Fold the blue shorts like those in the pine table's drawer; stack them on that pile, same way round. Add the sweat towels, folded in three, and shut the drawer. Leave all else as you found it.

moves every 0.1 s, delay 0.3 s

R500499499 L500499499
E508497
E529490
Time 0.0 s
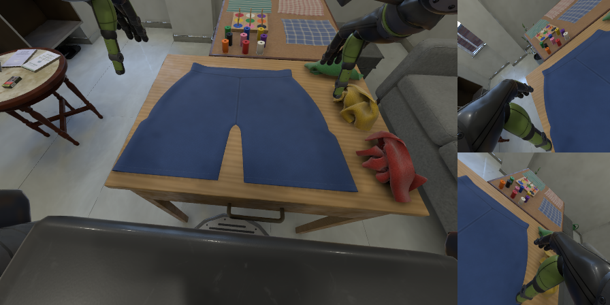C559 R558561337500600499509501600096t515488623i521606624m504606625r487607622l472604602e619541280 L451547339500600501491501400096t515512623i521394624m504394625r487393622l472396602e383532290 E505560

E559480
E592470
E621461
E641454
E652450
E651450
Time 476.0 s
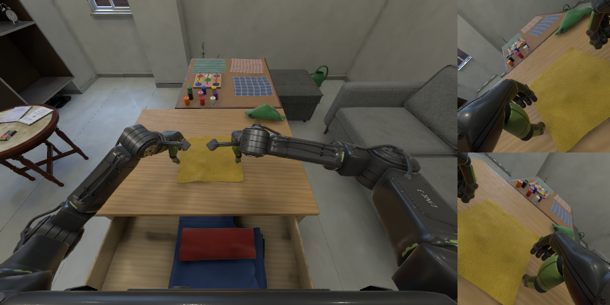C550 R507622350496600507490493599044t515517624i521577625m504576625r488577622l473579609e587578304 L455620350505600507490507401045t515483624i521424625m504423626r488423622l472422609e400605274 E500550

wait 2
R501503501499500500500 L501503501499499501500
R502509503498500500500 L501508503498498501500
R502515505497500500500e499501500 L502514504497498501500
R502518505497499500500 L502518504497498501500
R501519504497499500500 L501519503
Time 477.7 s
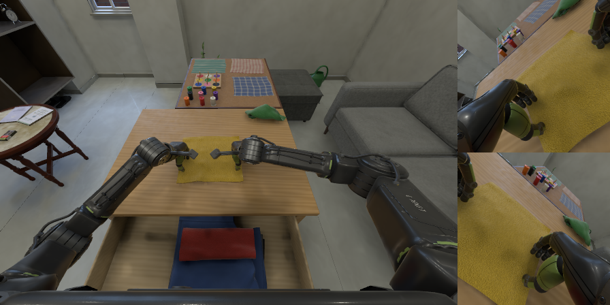C550 R507639353496600501489498599044t515517624i521577625m504576625r488577622l473579609e585585302 L455637352503600502493502400045t515483624i521424625m504423626r488423622l472422609e403610271 E500550

hold
R501500499
R501501499 L501501499
R500502499 L501502499
R500502499 L501502499
R500502499 L500502500
R501502499 L500502500
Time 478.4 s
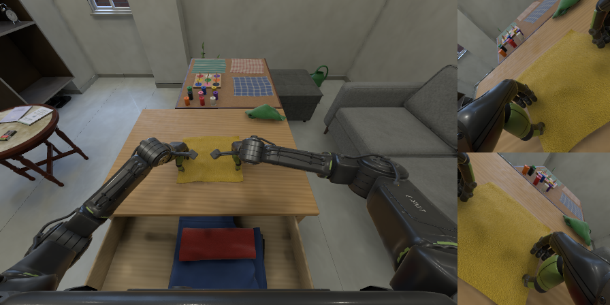C550 R507639353496600501489498599044t515517624i521577625m504576625r488577622l473579609e585585302 L455638352503600502494502400045t515483624i521424625m504423626r488423622l472422609e403610271 E500550

R501503499 L500502499
R501503499 L501502499
R501503499t499500500 L500503499
Rm500500501 Lm501501500
hold
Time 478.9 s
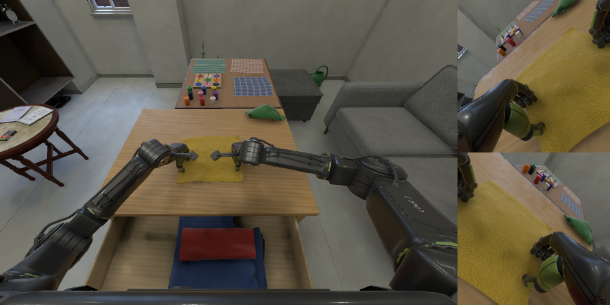C550 R507641353496600501489498599044t516517624i521577625m504576625r488577622l473579609e585586301 L455639352503600502494502400045t515483624i521424625m504423626r488423622l472422609e403610271 E500550

hold
L501503499t500499500
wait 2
Rt499505500i500495500m500495500r500495500l500495500 Lt500495500i500504500m500505499r500505500l500506500
Lm500505500
Rt500505500m500495500r500495500l500495500 L500502499i500504500m500505500r500505500l500506500
Rt500505500i500496500m500495500r500495500l500495500 Lt500495500i500504500m500504500r500505500l501506500
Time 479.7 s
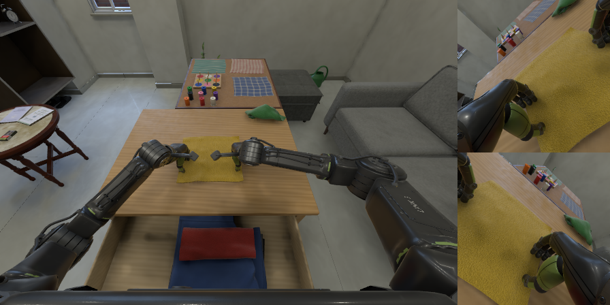C550 R507641353496600501489498599044t515517624i521576625m504576625r488577622l473578609e585586302 L455639353503600502494502400044t515483624i521424625m504424625r488423622l472422609e404610271 E500550

Ri500496500m500495500r500495500l500495500 Li500504500m500505500r500505500l501505500
R501502499t500505500i500496500m500495500r500495500l500495500 Lt500495500i500504500r500505500l500505500
Rt500506500i500495500m500495500r500495500l500495500 Lt500495500i500504500m500504500r500505500l500505500
Rt500506500m500495500r500495500l500495500 L500503499t500494500i500504500m500505500r500505500l500505500
Rt500506500i500495500m500495500r500494500l500495500 Lt501494500i500504500r500505500l500505500
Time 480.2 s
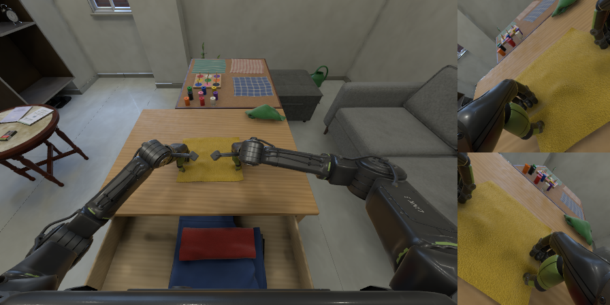C550 R507641353496600501489498599032t515521625i521569625m504568625r488568622l473569609e585586302 L455639353503600502493502400033t515480624i521431625m504432625r488432622l473432609e403610271 E500550

Rt500506500i500495500m500495500r500494500l500495500 Lt501494500i500504500m500505500r500505500l500505500
R500503500t500507500i500495500m500495500r500494500l500495500 L500502499t501493500i500504500m500505500r500505500l500505500
Rt500507499i500495500m500495500r500494500l500495500 Lt500493500i500505500m500505500r500505500l500505500
R501503499t500507499i500495500m500495500r500494500l500495500 Lt500493499i500505500m500505500r500505500l500505500
Rt500507499i500495500m500495500r500494500l500495500 L500503499t500493499i500505500m500505500r500505500l500505500
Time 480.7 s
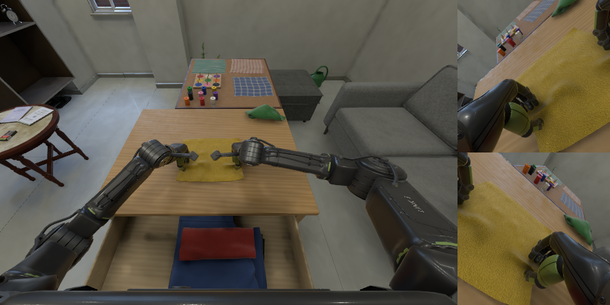C550 R507641353496600501489498599017t515528625i521561625m504560625r488558622l472561609e585586302 L455639353503600502494502400020t515473625i521437625m504439625r488441622l472441609e403610271 E500550

Ri500494500m500495500r500494500l500494500 Lt500493500i500505500m500505500r500505500l500505500
Rt500506500i500493500m500494500r500495499l500494500 Lt500494500i500505500m500505500r500506500l500505500
Rt500501500i500493499m500499499l501495500 Lt500493500i500506500m500506500r500506500
R501503498i500492498 Lt500498499i500506500m500502499
Rt501515495i499491496m500494497r500499500 L500503498i500507499
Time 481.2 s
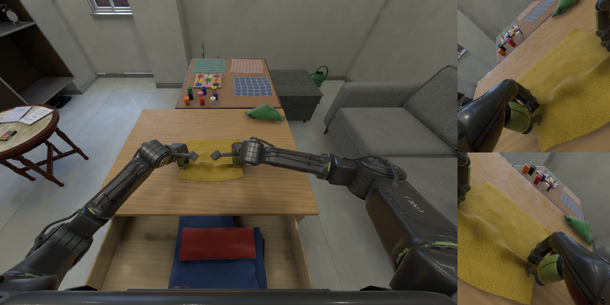C550 R507641354496600502489498599007t515534625i521556626m504556626r487549622l472553609e585586302 L455639353503600502493502400009t515467625i521444626m504444626r487448622l472448609e404610271 E500550

Rt502529488i498485493m501490496 L500503498t500488497m500505498
Rt504539481i498479490m501487495 Lt502474492i499511495m500508497
Lt504463484i498516492m500511495
Lt504460480i497520490m501512494
hold
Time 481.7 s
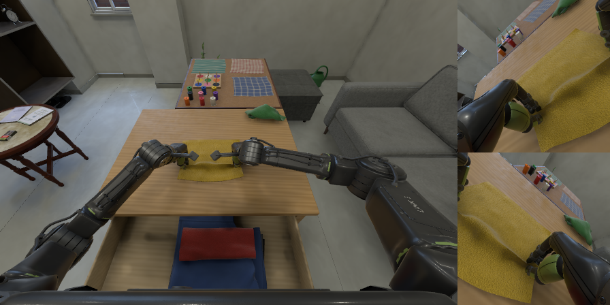C550 R507641353496600502489498599001t515536624i519552626m504553625r487547621l473549609e585586302 L455639353503600502494502400004t515466625i521449626m504446626r488453622l472451609e404610271 E500550

Ri499477489m500488494
hold
R501503499t505537481
hold
Rt504538481m503491496
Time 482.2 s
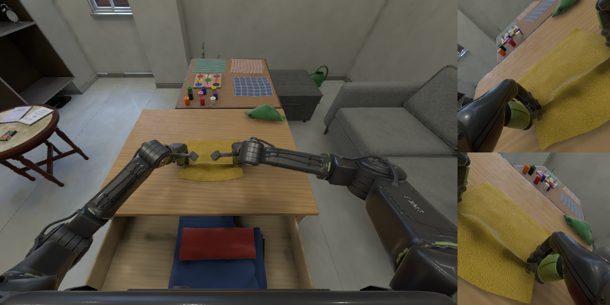C550 R507641353496600502489498599000t516537625i520552626m502550624r487547621l473549609e585586302 L455639353503600502494502400001t517462625i523447626m505447626r488453622l472451609e403610271 E500550

L500503499
Ri498476489
hold
hold
Rt504538480
hold
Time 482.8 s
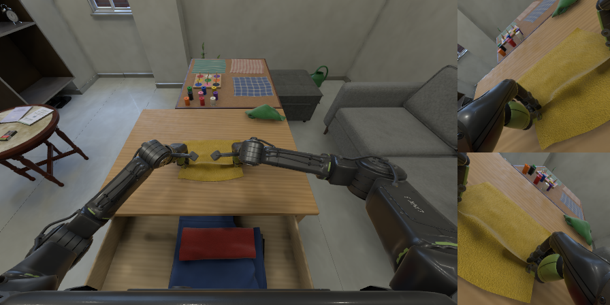C550 R507641354496600502489498599000t516537625i521552626m503550625r487547621l473549609e585586302 L455639353503600502494502400001t517462625i523447626m505447626r488453622l472451609e403610271 E500550

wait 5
R500502499 L500502499
hold
hold
R500503498
hold
hold
R500501499 L500501499
R500495499e499494500 L500495499e500493499
R500487499e499485500 L500487499e500485499
R500478499e500479500 L500478499e500479500
R500472498e500477501 L501472498e500478502
R500473498m501490495e500478501 L501473499e500478502
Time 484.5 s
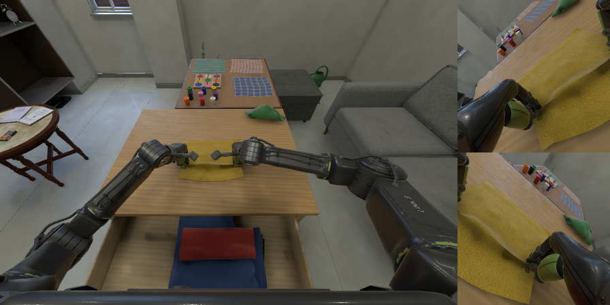C550 R507641353496600501489499599000t516537625i522552626m503550625r487547621l473549609e585585301 L455640353503600501494502400000t517462625i523446626m505447625r488453622l472451609e403609270 E500550

R501478499e499480500 L501477499e501479501
R501479499e499480500 L500479499e501479500
R501478500t504539480e499479500 L500479499e501479500
R500477499e499478501 L500478499e500478501
R500479499e499479500 L500479499e500479501
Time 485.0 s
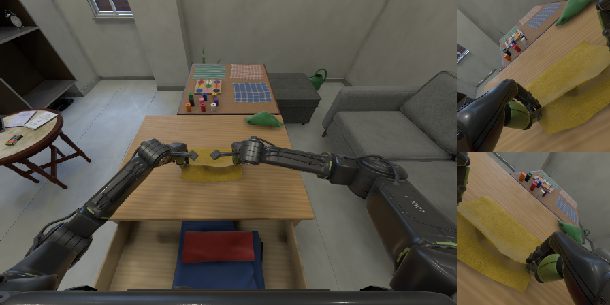C550 R507640353496600501489498599000t516537625i522552626m502548625r487547621l473549609e585584301 L455638352503600502494502400000t516462625i523446626m505448625r488453622l472451609e403609271 E500550

R500481499e499481500 L501480499e501480500
R501486499e499483499 L501486499e502482499
R501493499 L501493499
hold
hold
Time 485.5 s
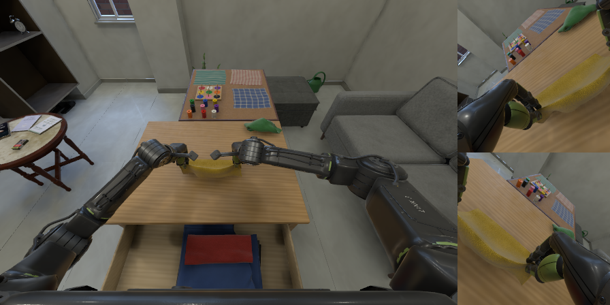C550 R507640353496600501489498599000t516537625i522552626m502548625r487547621l473549609e585585301 L455639352503600502494502400000t516462625i523446626m505448625r488453622l472451609e403609270 E500550

L500497499
hold
hold
hold
hold
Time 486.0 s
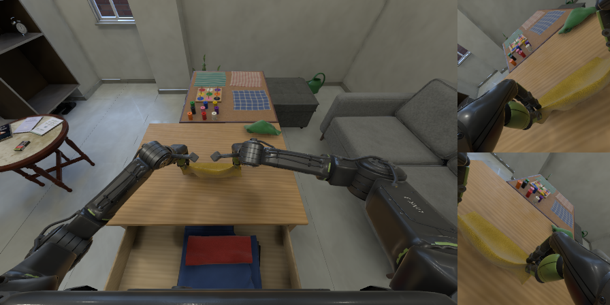C550 R507642353496600501489498599000t516537625i522552626m502548625r487547621l473549609e585586301 L455640352503600502494502400000t516462625i523446626m505448625r488453622l472451609e403610270 E500550

hold
hold
hold
hold
hold
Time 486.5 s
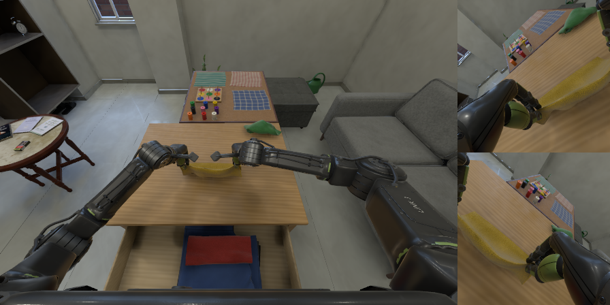C550 R507641353496600501489498599000t516537625i522552626m502548625r487547621l473549609e585586301 L455640352503600502494502400000t516462625i523446626m505448625r488453622l472451609e403610270 E500550

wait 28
R502495497500501500500 L502494497
R504490495 L503490495500501500500
R506485492500502500500 L504485493
R508482489 L506482490500502500500
R509482487 L508482488
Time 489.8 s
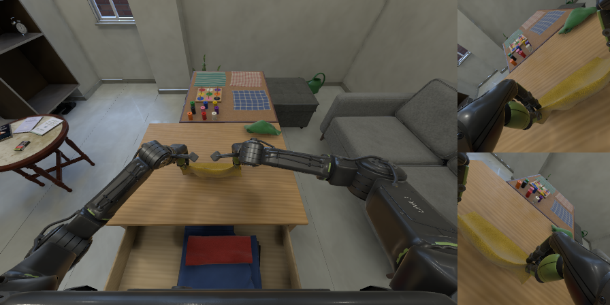C550 R508640352496600501490498599000t516537625i522552626m502548625r487547621l473549609e586585301 L456639351503600502493502400000t516462625i523446626m505448625r488453622l472451609e403610270 E500550

R510484486 L508484487
R510486484 L509485485
R510487483 L510486484
R509489484 L510489484
R508491486e509494497 L509491485
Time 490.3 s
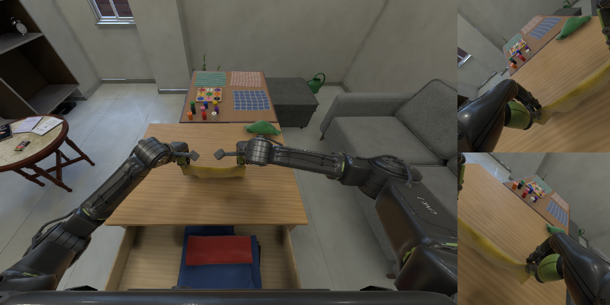C550 R512632346496600501491498600000t516537625i522552626m502548625r487547621l473549609e592583299 L459630346503600502491502400000t516462625i523446626m505448625r488453622l472451609e403609271 E500550

R507494488e507493498 L507494488
R505496491e505496498 L504496491
Re502501498 L502498495
R501498498
hold
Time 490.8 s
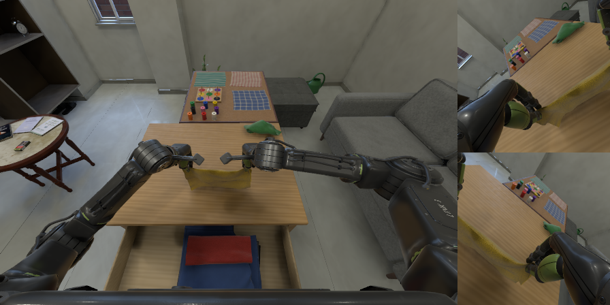C550 R516628339496600501491498600000t516537625i522552626m502548625r487547621l473549609e596580297 L463626339503600502491502400000t516462625i523446626m505448625r488453622l472451609e404610271 E500550

R500499499
L500498499
B496500500
B486500500
B473500501
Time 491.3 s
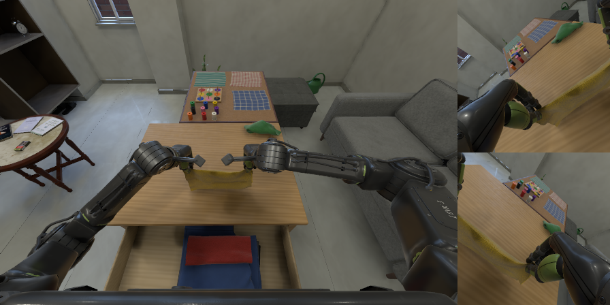C550 R517628339496600501491499600000t516537625i522552626m502548625r487547621l473549609e597581297 L463626338503600501491502400000t516462625i523446626m505448625r488453622l472451609e404610271 E500550

B460500501
B449500501
B442500502
B438499502
B438499502
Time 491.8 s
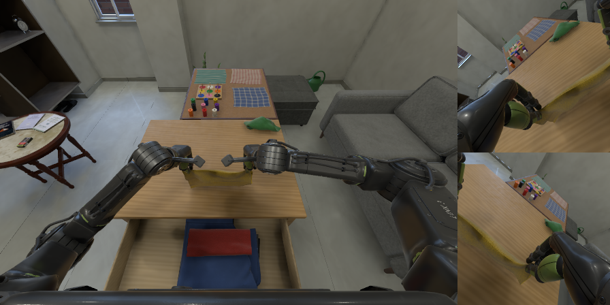C550 R517628337496600501491499600000t516537625i522552626m502548625r487547621l473549609e597581291 L463626337503600501491501400000t516462625i523446626m505448625r488453622l472451609e404610265 E500550

B441500501
B447500501
B456500501
B468500501
B482500501
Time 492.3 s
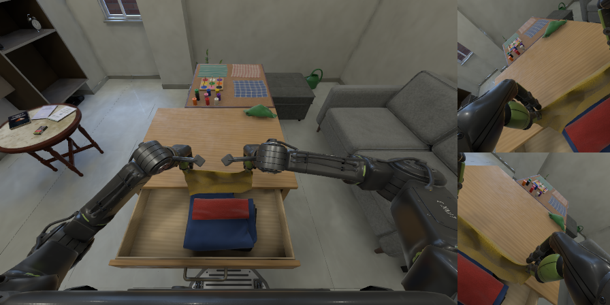C550 R517628339496600501491498600000t516537625i522552626m502548625r487547621l473549609e596581295 L463626339503600502491502400000t516462625i523446626m505448625r488453622l472451609e404610269 E500550

hold
hold
hold
hold
hold
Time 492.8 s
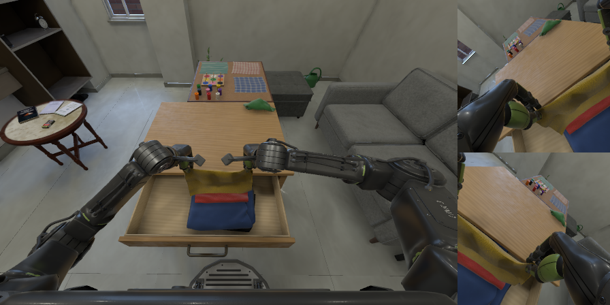C550 R517627340496600501491498600000t516537625i522552626m502548625r487547621l473549609e597581298 L463626339503600502491502400000t516462625i523446626m505448625r488453622l472451609e404610273 E500550

hold
hold
hold
hold
hold
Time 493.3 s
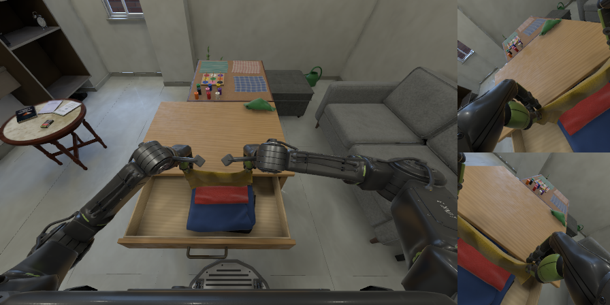C550 R517627339496600501491498600000t516537625i522552626m502548625r487547621l473549609e597581297 L463626338503600502491502400000t516462625i523446626m505448625r488453622l472451609e404610271 E500550

hold
R500499494 L500499494
R501501490 L501501490
R501503485 L501502485
R501503481 L501503482
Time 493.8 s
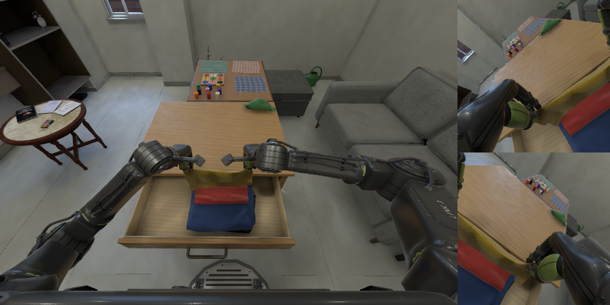C550 R517628338496600501491499600000t516537625i522552626m502548625r487547621l473549609e597581297 L463626338503600501491502400000t516462625i523446626m505448625r488453622l472451609e404610270 E500550

R501504479501501500500 L502504480500501500500
R501505479 L502505480
R501506480 L501506480501500500500
R501506481 L501506481501500500500
R501507481 L501506481
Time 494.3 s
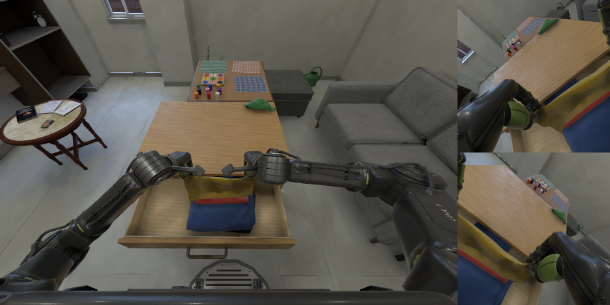C550 R517630330496600502492498600000t516537625i522552626m502548625r487547621l473549609e598584294 L464628330503600502491502400000t516462625i523446626m505448625r488453622l472451609e402612264 E500550

R501507482501500500500e501505496 L501507481
R500508482e500505497 L500508482501501500500
R500508482501500500500 L500508482
R500509482501500500500 L500508482501500499500
R500510482502500500500 L500509482502500499500
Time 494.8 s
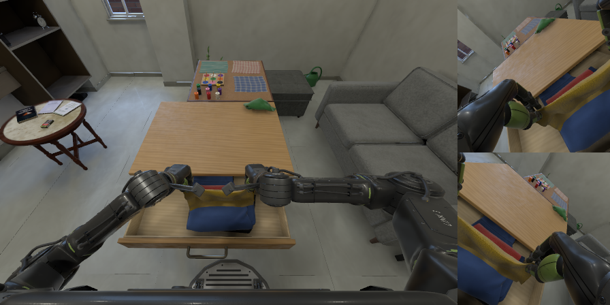C550 R517633320496600503492496600000t516537625i522552626m502548625r487547621l473549609e599588292 L464632320504600503491503401000t516462625i523446626m505448625r488453622l472451609e399613256 E500550

R500509484 L500510484
R500508486501500500500 L500509486501500500500
R500507490 L500506489
R500505493501500500500 L501504492501500500500
hold
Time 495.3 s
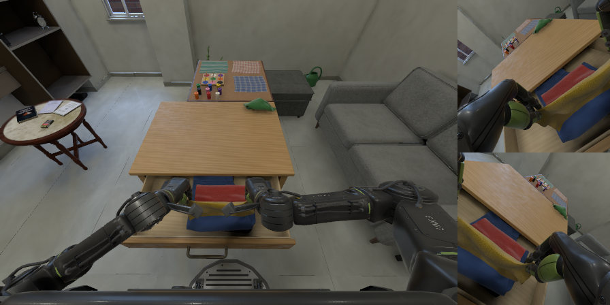C550 R517639312496600506492494600000t516537625i522552626m502548625r487547621l473549609e599593288 L464637312504600506490506401000t517462625i523446626m505448625r488453622l472451609e396613247 E500550

L500500498
hold
hold
hold
hold
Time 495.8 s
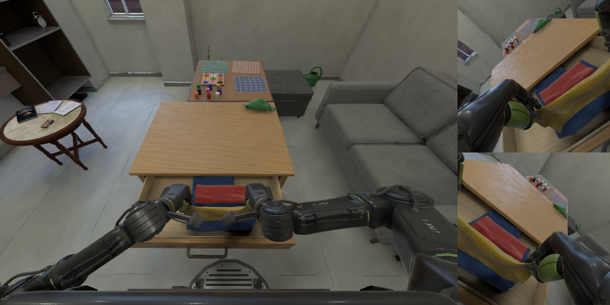C550 R517641309496600507492493599000t516537625i522552626m502548625r487547621l473549609e598594287 L464639309504600507490507401000t517462625i523446627m505448625r488453622l472451609e395613244 E500550

hold
hold
hold
R500499498
hold
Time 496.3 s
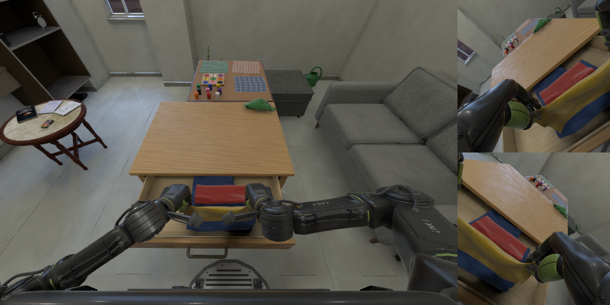C550 R517641309496600507492493599000t516537625i522552626m502548625r487547621l473549609e598594287 L464639309504600507490507401000t517462625i523446627m505448625r488453622l472451609e395613244 E500550

hold
hold
hold
hold
R500502498 L500502498
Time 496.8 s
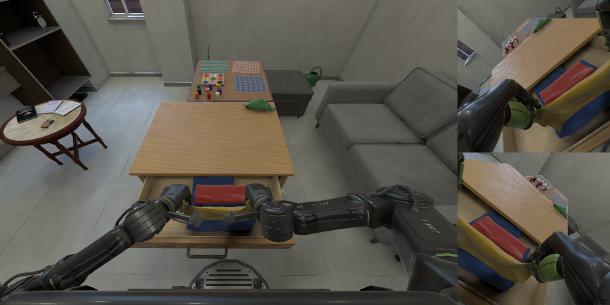C550 R517641309496600507492493599000t516537625i522552626m502548625r487547621l473549609e598594287 L464639310504600507490507401000t517462625i523446627m505448625r488453622l472451609e395613244 E500550

R501505497 L500505497
R501508496501500500500 L501508496501500500500
R501510497 L501510496
R500511498502500500500e499503498 L500511498502499500500
R500511499502500500500 L500510500
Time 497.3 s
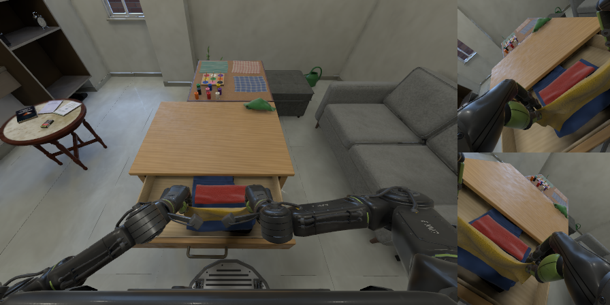C550 R517644308496600507492493599000t516537625i522552626m502548625r487547621l473549609e599595286 L464642309504600507490508401000t517462625i523446627m505448625r488453622l472451609e395613243 E500550

R500510502503500500500 L501510502503500500500
R501510505504500500500 L500510505504500500500
R500509507504500500500 L500509507505500499500
R500508508504500500500 L500508508505500499500
R500508508505500501500 L500508508504500500500
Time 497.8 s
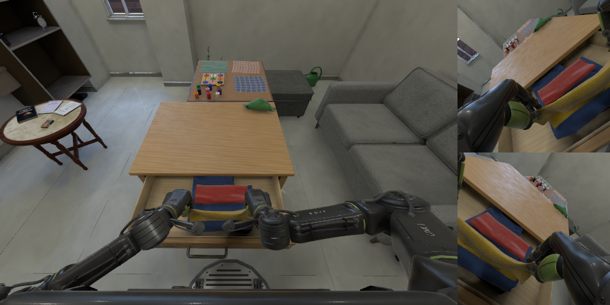C550 R517650310496599512492487599000t516537625i522552626m502548625r487547621l473549609e598597285 L464648311504599512491513401000t516462625i523446627m505448625r488453622l472451609e395614239 E500550

R501508508505500501500 L500508508504500500500i496523489e500500501
R501508508504500500500 L501508508504500499500
R501508509504500500500 L500507508505500499500
R500507509504500501500 L500507508504500500500
R500506509504500501500 L500507508504500500500
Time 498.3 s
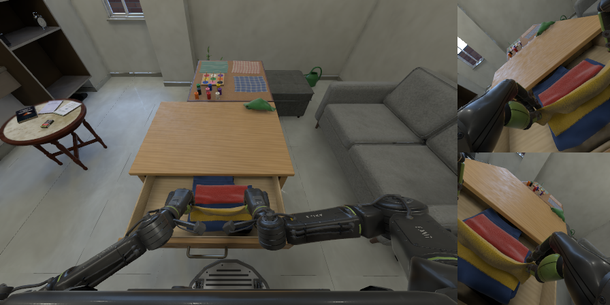C550 R517654315496598519492480598000t516537625i522553626m502548625r487547621l473549609e598599284 L464652315505598519491520402000t516461625i522446627m505447625r488453622l472451609e395614238 E500550

R500507509504500500500e497501501 L501507509505500499500
R500507508505500500500e497501501 L500507509505500499500
R500507508505500501500 L500507509504500500500
R500508508505500501500 L500507508505500500500
R501507508505500501500 L500507508506500499500
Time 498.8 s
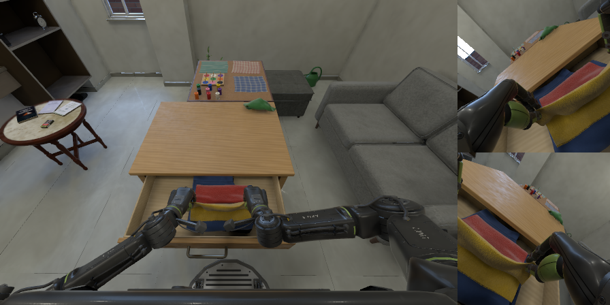C550 R517659321495596528492472596000t517538625i522553626m502548625r487547621l473549609e597600283 L464657321506596528491528404000t516461625i522446627m505447625r488453622l472451609e397615237 E500550

R501507508505500500500 L500508508505500499500
R501507508506501500500 L500507508505500499500
R500507508506501501500 L500507508506500500500
R500507507505500501500i496475488 L500507507506500500500
R500505506505500500500 L501506505505500499500
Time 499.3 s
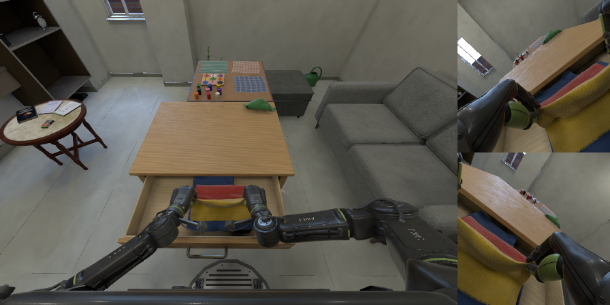C550 R518663325494593536493464593000t517538625i522553626m502548625r487547621l473549609e596602282 L464661326507593536491536407000t516461625i522445627m505447625r488453622l472451609e400617236 E500550

R500504504504500500500 L501504504504500499500
R500503503503500500500 L500502502503500500500
L500500501
hold
hold
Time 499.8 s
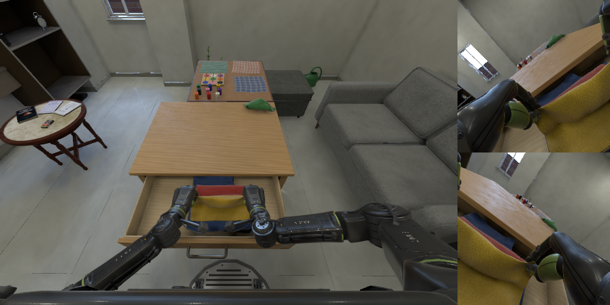C550 R517666329494590543493456590000t517538625i523553627m502548625r487547621l473549609e594604281 L464664329508590543492544410000t516461624i522445627m505447625r488453622l472451609e403619234 E500550

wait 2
R501500497501500501500 L500500497501500500500
R501501495503500501500 L500501494503500500500
R501502492504500501500e499503498 L500502491504500499500
R500502490504500501500 L500503489503500499500
R500502489 L500503489502500500500
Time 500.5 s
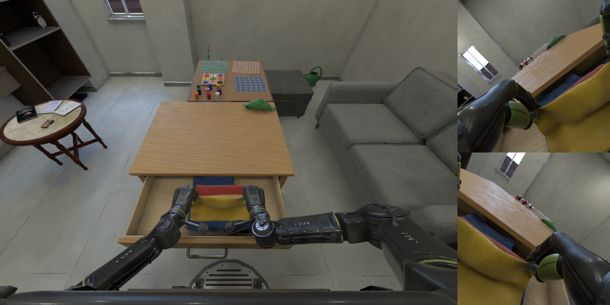C550 R518667328493589545493455589000t517538625i523553627m502548625r487547621l473549609e594605280 L464665329507589545492545411000t516460624i522445627m505447625r488453622l472451609e404620232 E500550

R500502488 L501502489
R500502489 L500502488e498498492
R500502489 L500502489e498497493
R500502489 L500502489e499498492
R500502489 L500501489e500498491
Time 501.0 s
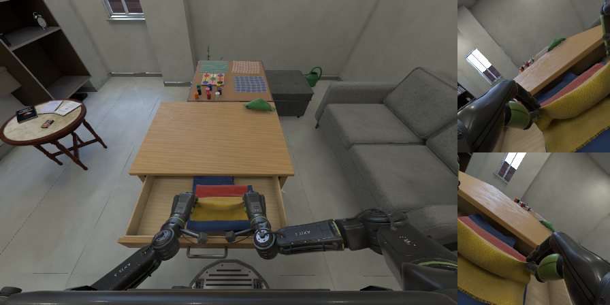C550 R517668323492587548493452587000t517538625i523553627m502548625r487547621l473549609e594607278 L464666323508588548492548413000t516460624i522445627m505447625r488453622l472451609e404619226 E500550

R500503489 L500502489e500498491
R501503490 L500503490
R500504490499500500500 L501504490499500500500
R500504490497500499500 L501504490497500500500
R500505491496500499500 L500505491496500500500
